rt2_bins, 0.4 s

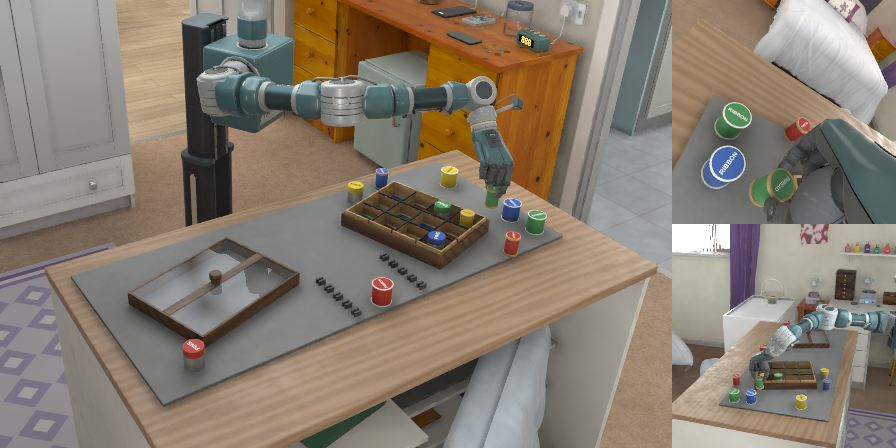R 733 -16 1042, 0 -1 -100, 74 -68 1, 15, tips 15 25 124, 16 67 125, 7 44 64, -10 41 57, -22 41 51. Base. Camera 1087 -1645 1913, -36 78 -52, 90 44 4

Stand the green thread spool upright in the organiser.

0 76 92 144 129 128 114 254 128 128 128 128 128 128 128 129 127 127 130 127 128 129 128 128 128 128
